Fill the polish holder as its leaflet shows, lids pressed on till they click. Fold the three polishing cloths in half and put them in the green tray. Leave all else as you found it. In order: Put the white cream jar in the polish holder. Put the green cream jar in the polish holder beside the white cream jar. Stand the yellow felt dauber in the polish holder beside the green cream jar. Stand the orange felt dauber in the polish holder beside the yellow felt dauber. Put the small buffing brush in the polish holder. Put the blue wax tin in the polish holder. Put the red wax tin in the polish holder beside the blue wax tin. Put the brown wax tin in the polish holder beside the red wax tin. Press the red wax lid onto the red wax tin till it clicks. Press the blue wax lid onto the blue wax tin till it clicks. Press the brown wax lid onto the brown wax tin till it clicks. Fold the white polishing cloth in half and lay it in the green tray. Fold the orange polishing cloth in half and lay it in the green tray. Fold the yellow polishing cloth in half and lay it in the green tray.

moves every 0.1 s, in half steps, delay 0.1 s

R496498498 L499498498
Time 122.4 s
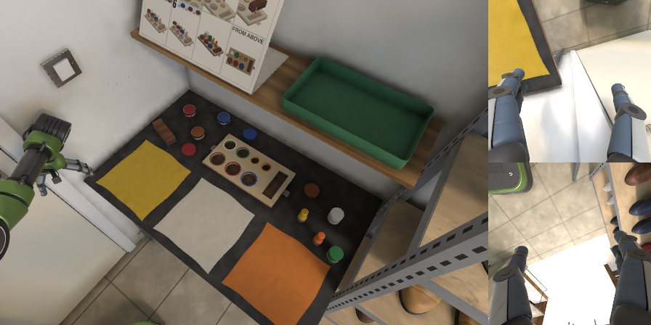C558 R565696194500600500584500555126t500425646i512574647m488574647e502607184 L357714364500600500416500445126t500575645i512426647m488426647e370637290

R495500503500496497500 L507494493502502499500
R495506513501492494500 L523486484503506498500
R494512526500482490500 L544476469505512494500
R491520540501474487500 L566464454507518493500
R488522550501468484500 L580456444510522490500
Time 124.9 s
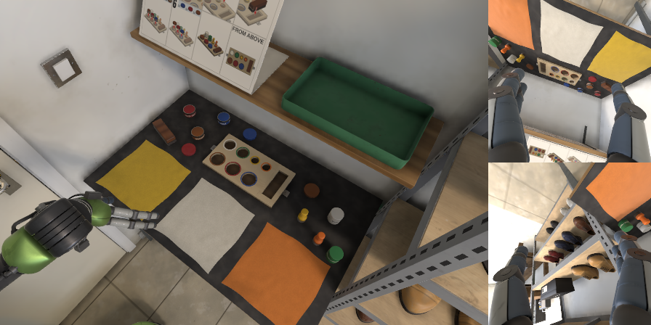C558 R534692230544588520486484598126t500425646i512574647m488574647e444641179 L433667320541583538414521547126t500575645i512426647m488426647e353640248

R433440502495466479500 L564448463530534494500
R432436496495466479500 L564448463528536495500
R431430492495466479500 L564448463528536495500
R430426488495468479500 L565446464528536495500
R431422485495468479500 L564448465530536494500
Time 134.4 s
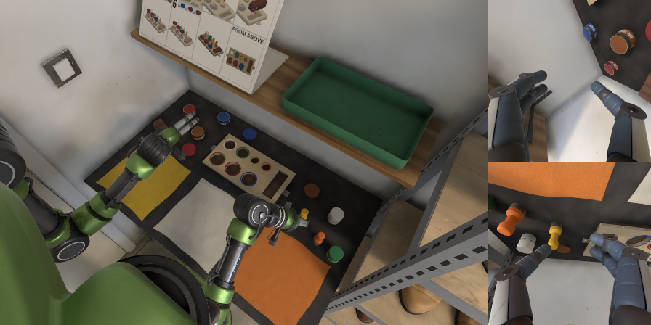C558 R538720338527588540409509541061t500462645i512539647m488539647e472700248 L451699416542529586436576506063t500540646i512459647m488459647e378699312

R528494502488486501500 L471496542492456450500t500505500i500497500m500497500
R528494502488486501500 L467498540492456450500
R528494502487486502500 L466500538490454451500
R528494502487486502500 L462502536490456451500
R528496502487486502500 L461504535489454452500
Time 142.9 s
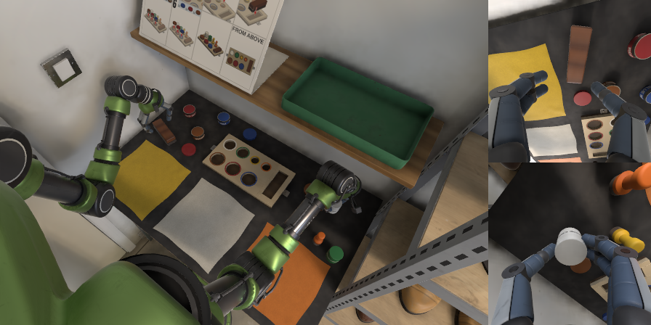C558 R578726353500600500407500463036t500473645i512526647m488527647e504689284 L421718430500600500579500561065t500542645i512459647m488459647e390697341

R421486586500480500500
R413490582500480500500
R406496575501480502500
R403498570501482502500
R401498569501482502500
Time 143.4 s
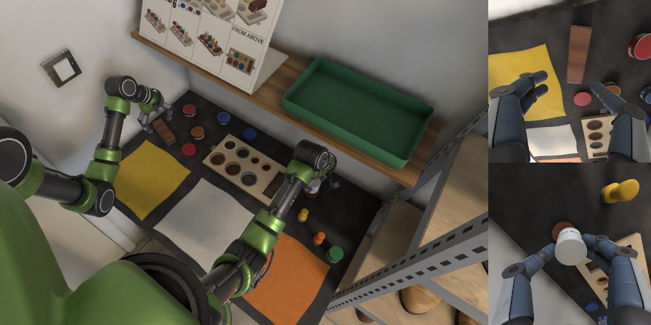C558 R561724371500600500413500451036t500474645i512526647m488527647e500688291 L421718430500600500579500561065t500542645i512459647m488459647e390697341

R400498567500480500500
R400500567500480500500
R400500567500480500500
R400498567501482502500
R400498567503482500500
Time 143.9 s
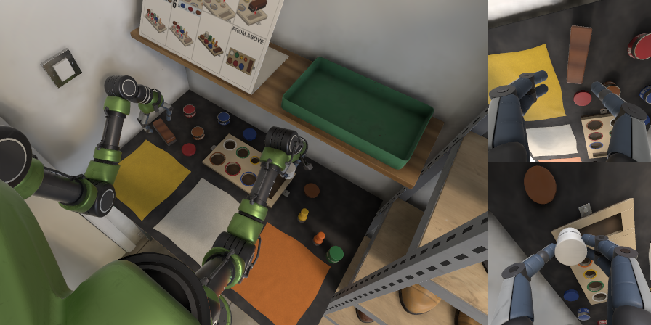C558 R541724385500600499420500439036t500473645i512526647m488527647e494687296 L421718430500600500579500561065t500542645i512459647m488459647e390697341

R400500567501480502500
R400500567500480500500
R400498567500480500500
R400498567501480502500
R402498566503480500500
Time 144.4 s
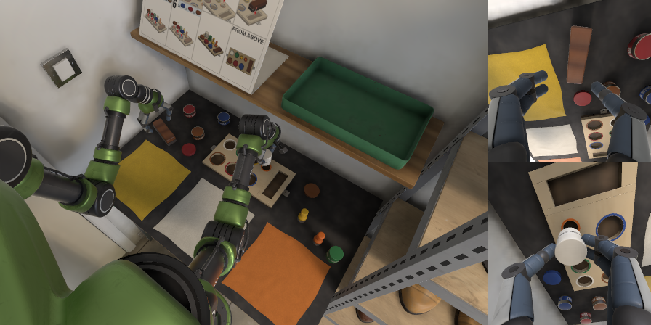C558 R520724399500600499430500429036t500474645i512526647m488527647e488684303 L421718430500600500579500561065t500542645i512459647m488459647e390697341

R402498566501482502500
R402498566500482500500
R404498565500482500500
R410502560502484499500
R422506552503486500500
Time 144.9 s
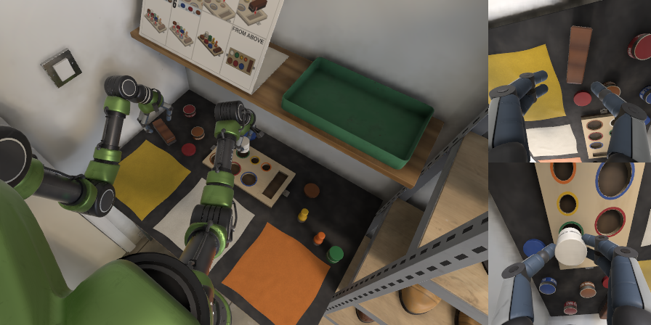C558 R500724413500600499440500420036t500473645i512526647m488527647e481678313 L421718430500600500579500561065t500542645i512459647m488459647e390697341

R439514538
R457518525501494502500
R473518517
R481516511
hold
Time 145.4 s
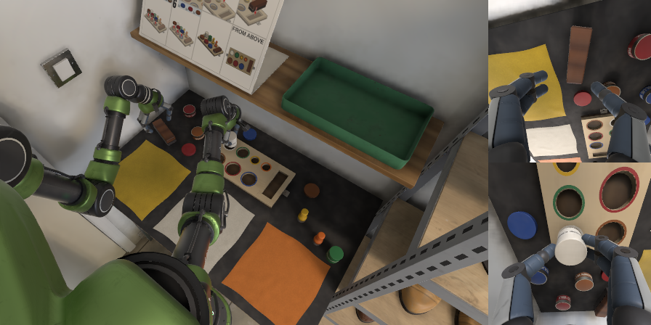C558 R490728421500600500444500417036t500474645i512526647m488527647e477672319 L421718430500600500579500561065t500542645i512459647m488459647e390697341

hold
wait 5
R503498498
hold
hold
R500496497
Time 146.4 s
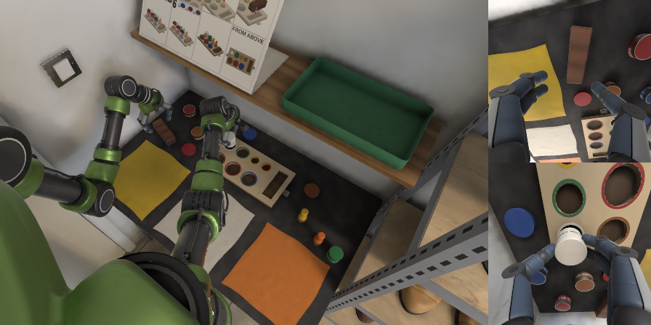C558 R489729422500600500444500417036t500474645i512526647m488527647e476671320 L421718430500600500579500561065t500542645i512459647m488459647e390697341

hold
hold
R499500496498500501500
R501504494494500502500
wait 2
R500500497
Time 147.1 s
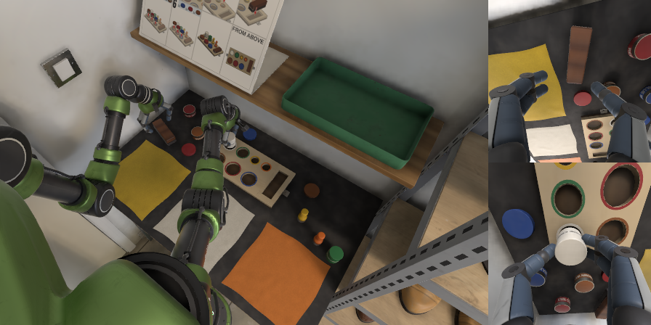C558 R489730421499600498444498417036t500474645i512526647m488527647e476670321 L421718430500600500579500561065t500542645i512459647m488459647e390697341

R499502496
R499506496
R500508497
R500510497
R500508497
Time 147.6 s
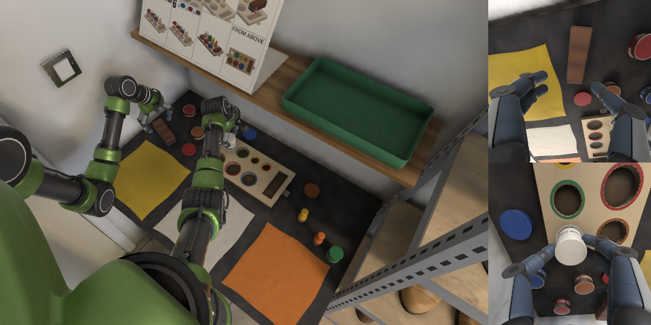C558 R489731421499600497444497417036t500474645i512526647m488527647e476670321 L421718430500600500579500561065t500542645i512459647m488459647e390697341

R500508497
R500508497
R500508497
R500506497
hold
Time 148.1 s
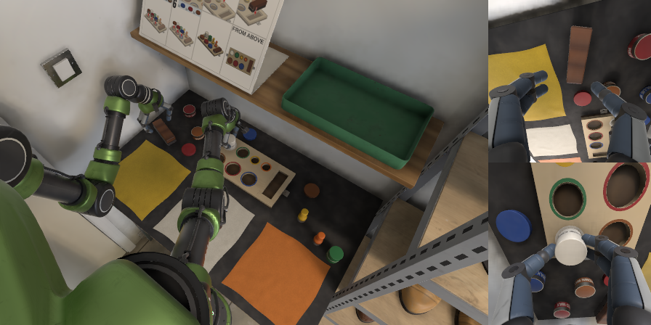C558 R489733421499600497444497417036t500474645i512526647m488527647e476670322 L421718430500600500579500561065t500542645i512459647m488459647e390697341

hold
hold
Rt500507498i500493498m500493498
Rt500499500i500499500m500499500
Rt500499500i500502500m500502500
Rt500498500i500503500m500503500
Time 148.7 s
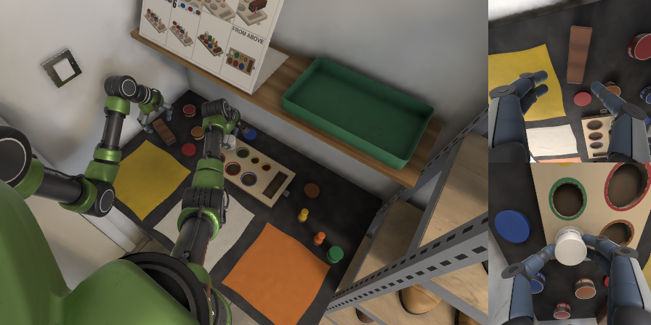C558 R489734421499600497444497417038t500472645i512526647m488527647e476670322 L421718430500600500579500561065t500542645i512459647m488459647e390697341

Rt500497500i500504500m500504500
Rt500492500i500509500m500508500
Rt500490501i500510500m500509500
hold
Ri500504500
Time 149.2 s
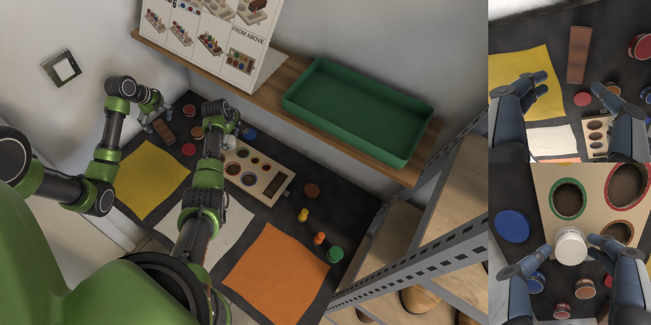C558 R489734421499600497444497417056t500463645i512536647m488536647e476670322 L421718430500600500579500561065t500542645i512459647m488459647e390697341

hold
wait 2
R500486497
R500474497
R501454494501502502500
R506444488500504500500
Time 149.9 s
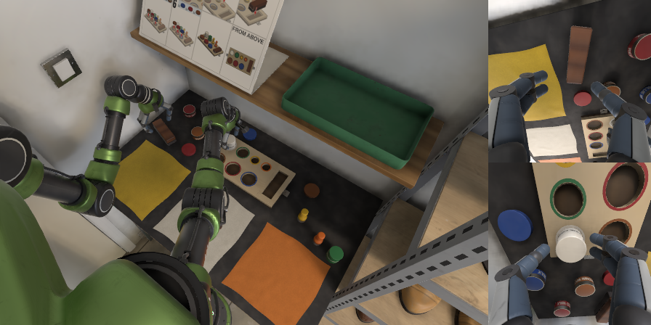C558 R489731421499600497444497417060t500461646i512538647m488538647e476670321 L421718430500600500579500561065t500542645i512459647m488459647e390697341

R524444468500508500500
R546454444500514500500
R566472420500520500500
R577484405500524500500
R583492398502526499500
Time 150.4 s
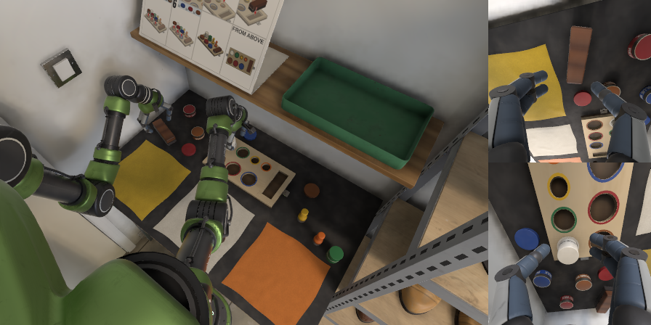C558 R497722412499600498437498422061t500461646i512538647m488538647e479676315 L421718430500600500579500561065t500542645i512459647m488459647e390697341

R585496397502526499500
R585496397500528500500
R585496397499528498500
R585496397499528498500
R585498397499526498500
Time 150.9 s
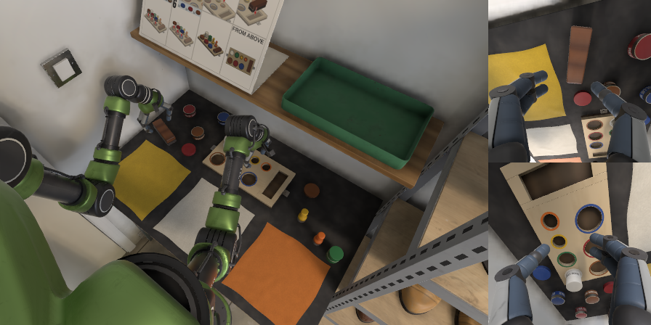C558 R514722392499600499423499436061t500461646i512538647m488538647e483686300 L421718430500600500579500561065t500542645i512459647m488459647e390697341

R585498397500526500500
R585496397500526500500
R583496398499528498500
R583496398499528498500
R583498398500528497500
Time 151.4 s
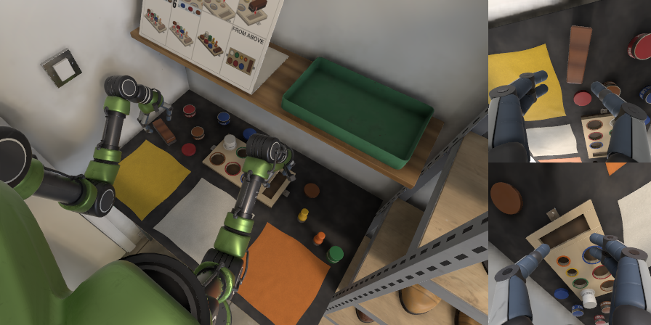C558 R531721371499600499413499452061t500461646i512538647m488538647e487692287 L421718430500600500579500561065t500542645i512459647m488459647e390697341

R585498397500526497500
R585496397502526499500
R585496397500526500500
R582498397500526500500
R581498395499526498500
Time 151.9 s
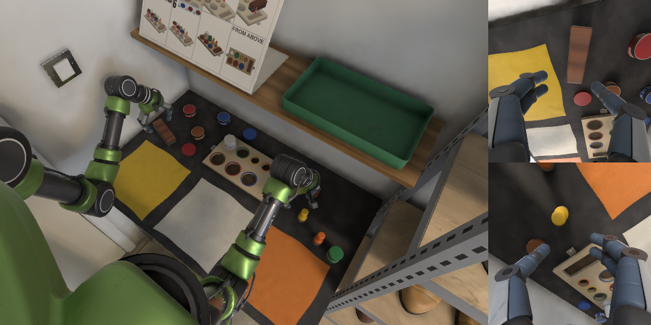C558 R549721351499600500405500469061t500461646i512538647m488538647e489695277 L421718430500600500579500561065t500542645i512459647m488459647e390697341

R577500393499526498500
R574502393499526498500
R573502391499526498500
R573502391500524500500
R572502389500524500500
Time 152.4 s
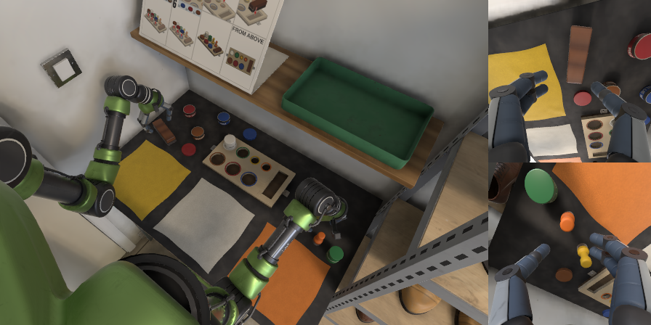C558 R565721329500600500401500487061t500461646i512538647m488538647e490697270 L421718430500600500579500561065t500542645i512459647m488459647e390697341

R568504394499522498500
R552508420499518498500
R531514449
R513512476
hold
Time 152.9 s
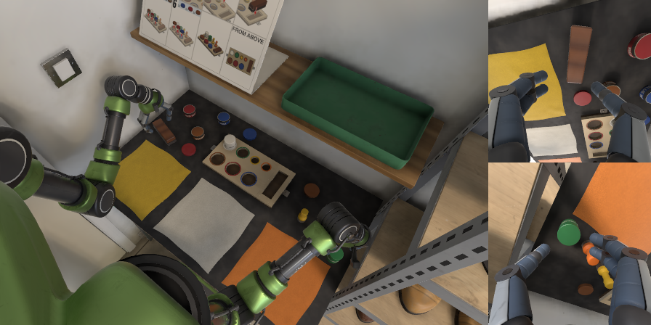C558 R576723312500600500400500500061t500461646i512538647m488538647e492697265 L421718430500600500579500561065t500542645i512459647m488459647e390697341

R500502497
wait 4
R497500500
hold
hold
hold
R499506498
R499516498
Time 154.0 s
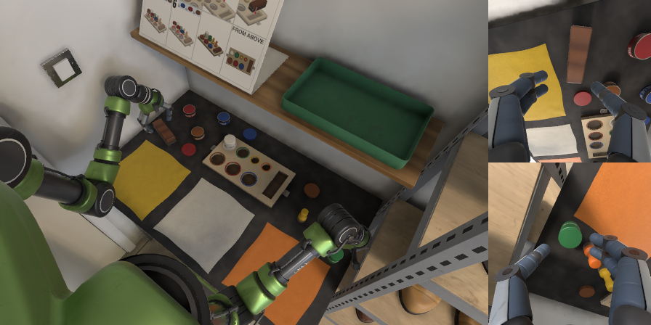C558 R576724312500600500400500500061t500461646i512538647m488538647e492697265 L421718430500600500579500561065t500542645i512459647m488459647e390697341

R499528498
R502536499
R502542499
R502544499
R499538498
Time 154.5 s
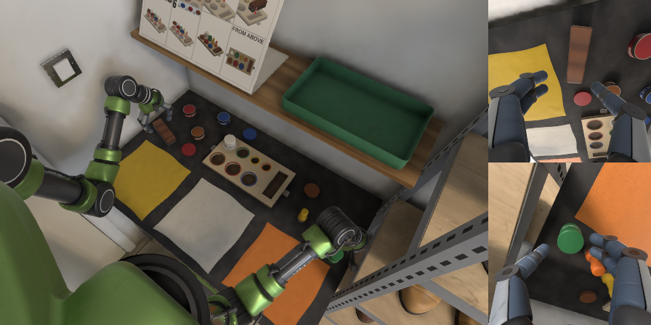C558 R576729312500600500400500500061t500461646i512538647m488538647e490698264 L421718430500600500579500561065t500542645i512459647m488459647e390697341

R499530498
hold
R499508498
hold
hold
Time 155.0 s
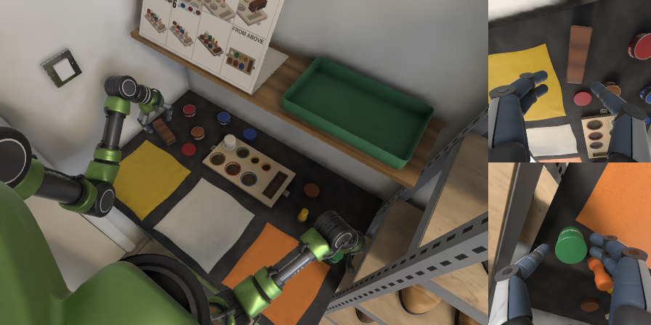C558 R576735312500600500400500500061t500461646i512538647m488538647e489698263 L421718430500600500579500561065t500542645i512459647m488459647e390697341

hold
Rt500504500i500496500m500496500
Rt500505500i500495500m500495500
Rt500505500i500495500m500495500
Rt500505500i500495500m500495500
Rt500506500i500495500m500495500
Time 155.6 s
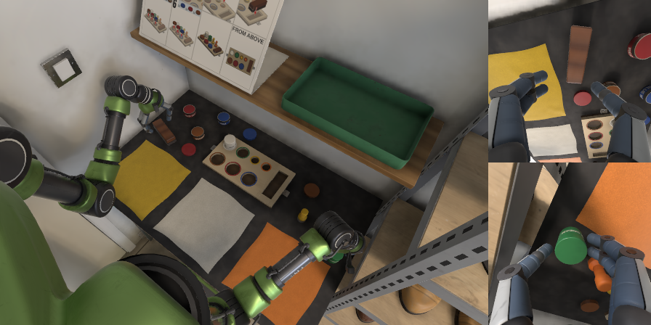C558 R576735312500600500400500500052t500465646i512534647m488534647e489698263 L421718430500600500579500561065t500542645i512459647m488459647e390697341

Rt500506500i500495500m500495500
Rt500506500i500494500m500495500
Rt500506500i500494500m500495500
Rt500506500i500494500m500495500
Rt500502499i500498499m500499499
Rt500508497i500494498m500495498
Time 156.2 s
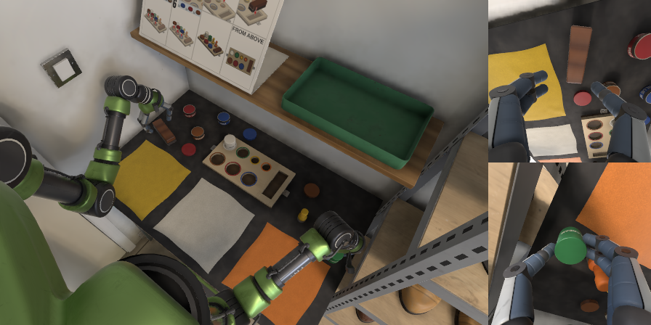C558 R576735312500600500400500500038t500472646i512528647m488528647e489698263 L421718430500600500579500561065t500542645i512459647m488459647e390697341

Rt500514495i500489497m500490497
Rt500518494i500486496m500487497
Rt500516495
Rm500487497
Ri500486496
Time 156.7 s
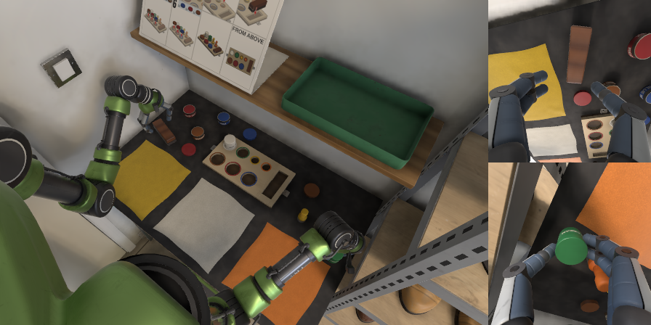C558 R576735312500600500400500500036t500474645i512527647m488527646e489698263 L421718430500600500579500561065t500542645i512459647m488459647e390697341

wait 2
R499484498
R499468498
R500444500
R500426500
R494416502500498500500
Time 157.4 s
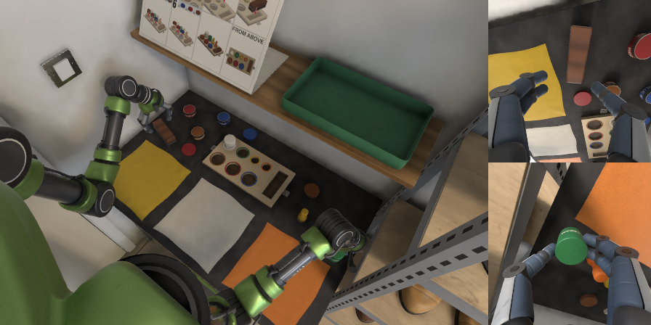C558 R576730312500600500400500500036t500474645i512527647m488527646e490698264 L421718430500600500579500561065t500542645i512459647m488459647e390697341

R483416507500492500500
R454434522500484500500
R427456539500476500500
R404476552500470500500
R394488557500468500500
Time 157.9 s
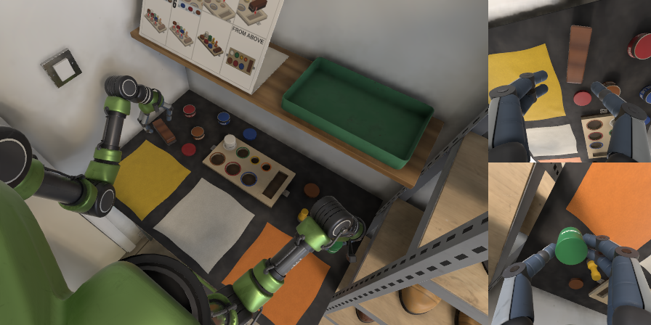C558 R569716316501600500400501490036t500474645i512527647m488527646e491697266 L421718430500600500579500561065t500542645i512459647m488459647e390697341

R392494558501466502500
R392498558500464503500
R394500564501464502500
R397502569501466502500
R409504580501470502500
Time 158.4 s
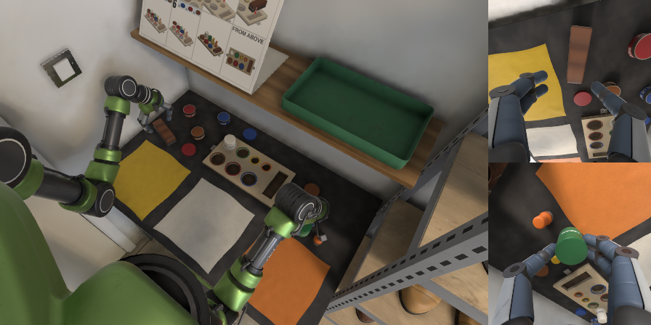C558 R547716329500600500406500466036t500474645i512527647m488527646e482699263 L421718430500600500579500561065t500542645i512459647m488459647e390697341

R421508589501472502500
R430510600500474500500
R435510603500476500500
R438510607500476500500
R438510607501478502500
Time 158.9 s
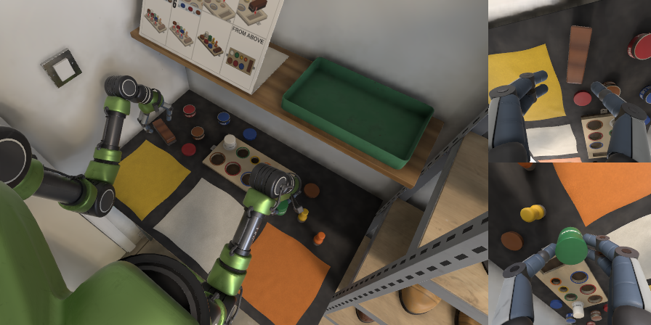C558 R531718348501600499414500449036t500474645i512527647m488527646e482698268 L421718430500600500579500561065t500542645i512459647m488459647e390697341

R438512607501478502500
R437512605503478500500
R438510604503476500500
R439510606503476500500
R439510606501478502500
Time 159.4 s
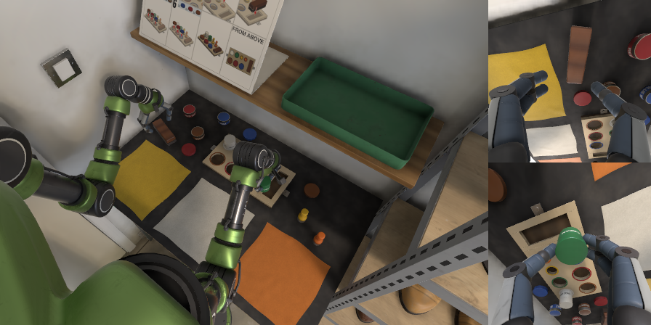C558 R519720371500600500423500436036t500474645i512527647m488527646e482695280 L421718430500600500579500561065t500542645i512459647m488459647e390697341

R439510606501478502500
R444510609501480502500
R450510610502480499500
R457510613502482499500
R461512612502482499500
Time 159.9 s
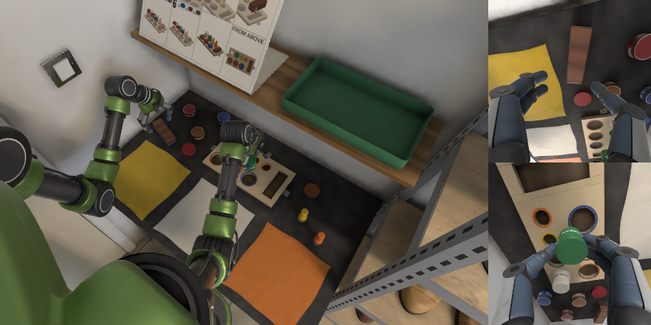C558 R507723394500600499434500425036t500474645i512527647m488527646e482689296 L421718430500600500579500561065t500542645i512459647m488459647e390697341

R468516598503486500500
R474520579503488500500
R485522549
R494520523
R499514506
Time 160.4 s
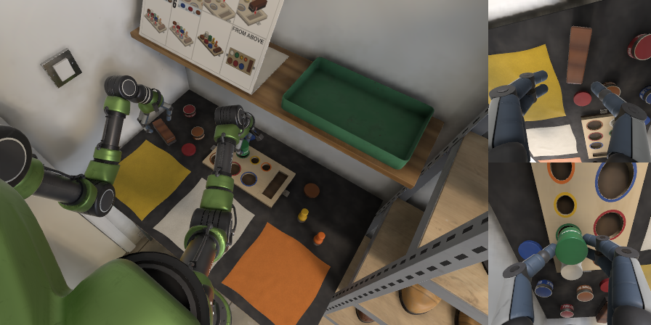C558 R502727411500600500441500419036t500474645i512527647m488527646e481679311 L421718430500600500579500561065t500542645i512459647m488459647e390697341

hold
hold
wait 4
R502496496
hold
hold
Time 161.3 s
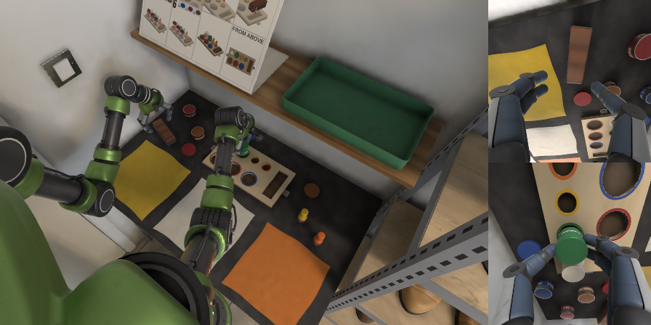C558 R502729412500600500441500419036t500474645i512527647m488527646e481679311 L421718430500600500579500561065t500542645i512459647m488459647e390697341

hold
R502502499496500501500
R502506499494500502500
R502508499494500502500
R502506499
R500508497
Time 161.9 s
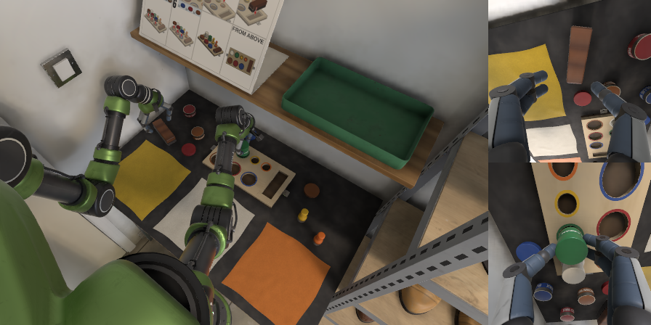C558 R502730412500600498441498419036t500474645i512527647m488527646e481678313 L421718430500600500579500561065t500542645i512459647m488459647e390697341

R500508497
R500508497
R500510497
R500510497
R500510497
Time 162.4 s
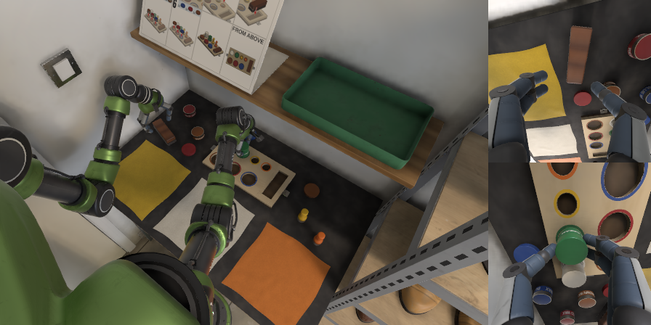C558 R502732412499600497441497419036t500474645i512527647m488527646e481677313 L421718430500600500579500561065t500542645i512459647m488459647e390697341

R500508497
hold
R500502497
R500500497
hold
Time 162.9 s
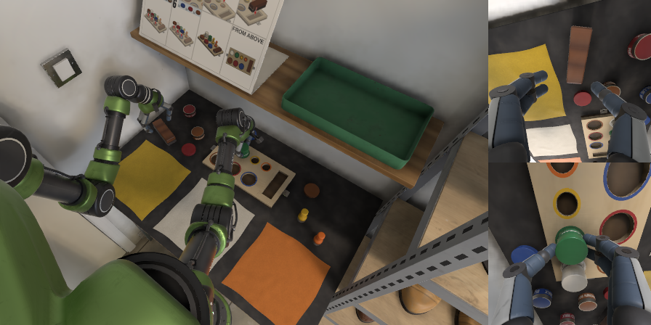C558 R502734412499600497441497419036t500474645i512527647m488527646e481677313 L421718430500600500579500561065t500542645i512459647m488459647e390697341

hold
Rt500507498i500492498m500493498
Rt500499500i500499500m500499500
Rt500499500i500502500m500502500
R500500497t500498500i500503500m500503500
Rt500497500i500504500m500504500
Rt500491500i500508500m500508500
Ri500506500m500506500
hold
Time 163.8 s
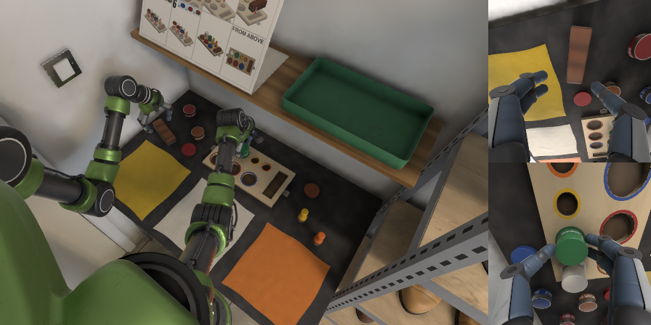C558 R502734412499600497441497419046t500469645i512532647m488532646e481677313 L421718430500600500579500561065t500542645i512459647m488459647e390697341

hold
hold
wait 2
R500486497
R500474497
R502456496
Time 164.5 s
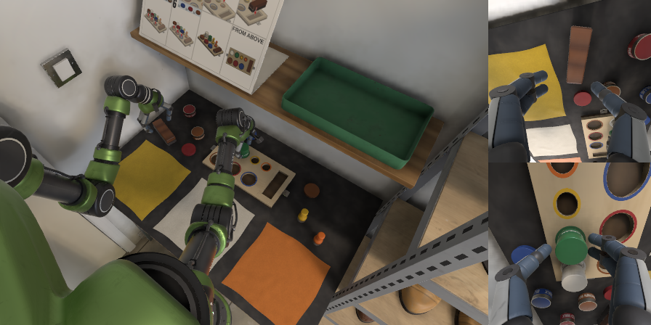C558 R502733412499600497441497419055t500463645i512536647m488536646e481677313 L421718430500600500579500561065t500542645i512459647m488459647e390697341

R506444491500502500500
R523444470500506500500
R542454444500510500500
R561470419500514500500
R571482406502516499500
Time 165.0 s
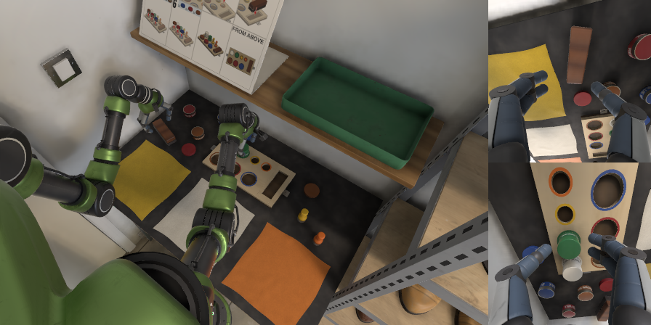C558 R506723407500600497438497421055t500463645i512536647m488536646e482679311 L421718430500600500579500561065t500542645i512459647m488459647e390697341

R577490400502518499500
R577494397502518499500
R577496397500518500500
R579496396500518500500
R580496398500518500500
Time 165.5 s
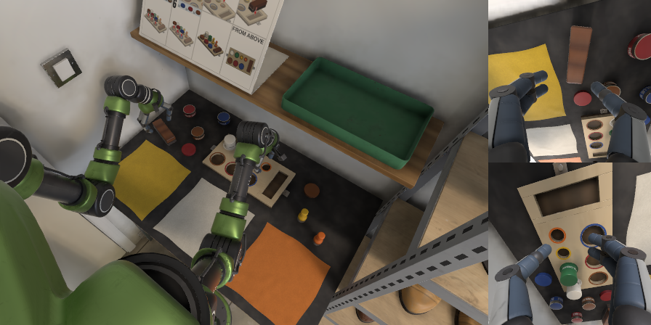C558 R522722387499600499429499430055t500463645i512536647m488536646e486688296 L421718430500600500579500561065t500542645i512459647m488459647e390697341

R580496398500520500500
R579496396502520499500
R577496397502520499500
R577496397500518497500
R577496397499518498500
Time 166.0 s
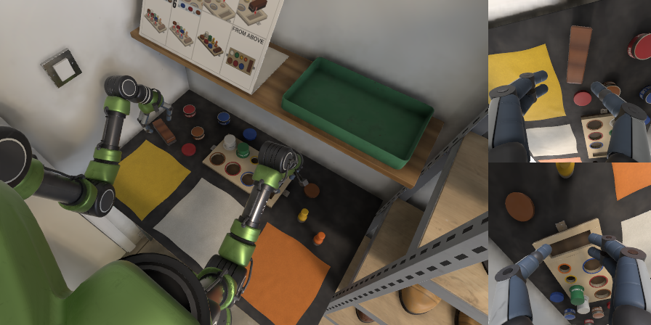C558 R538721366499600500420499440055t500463645i512536647m488536646e488694283 L421718430500600500579500561065t500542645i512459647m488459647e390697341

R579498396499518498500
R575498401500518500500
R560502422500514500500
R540506445500510500500
R521506471
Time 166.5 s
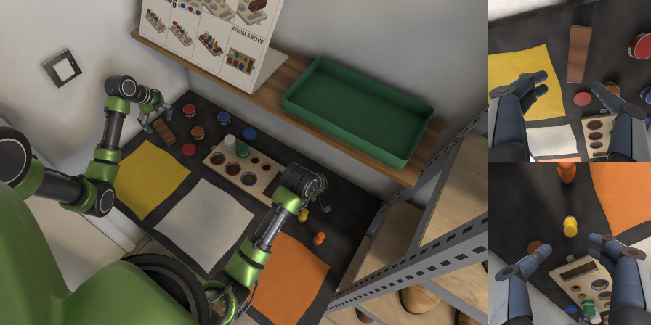C558 R553721347500600500413500450055t500463645i512536647m488536646e490696274 L421718430500600500579500561065t500542645i512459647m488459647e390697341

hold
R504500495
hold
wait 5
R497500500
hold
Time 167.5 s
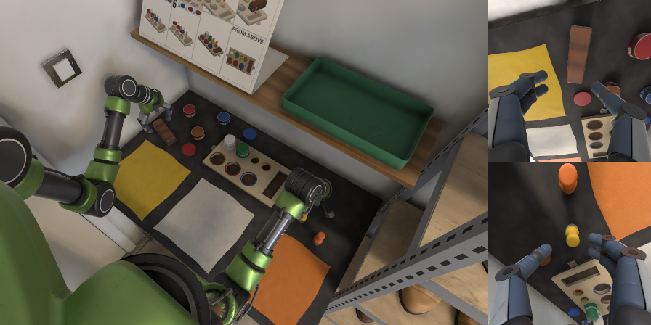C558 R555722345500600500413500451055t500463645i512536647m488536646e490696273 L421718430500600500579500561065t500542645i512459647m488459647e390697341

hold
hold
R499502498
R499508498
R496516498
R495522496
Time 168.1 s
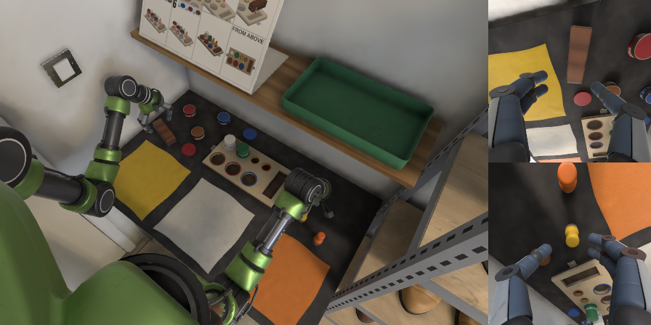C558 R555723345500600500413500451055t500463645i512536647m488536646e489696272 L421718430500600500579500561065t500542645i512459647m488459647e390697341

R495526496
R495526496
R498522497
R499518498
hold
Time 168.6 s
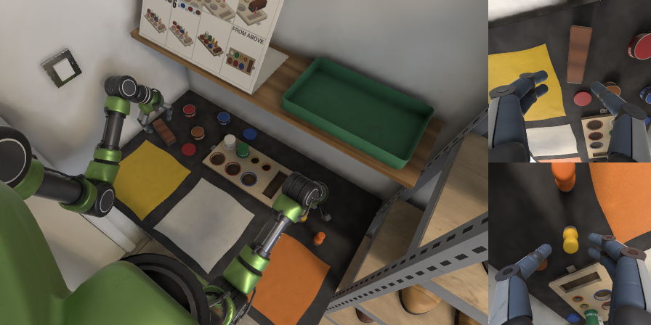C558 R554728345500600500413500451055t500463645i512536647m488536646e488697271 L421718430500600500579500561065t500542645i512459647m488459647e390697341

hold
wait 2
Rt500504500i500495500m500495500
hold
Rt500504500i500495500m500495500
Rt500504500i500495500m500495500
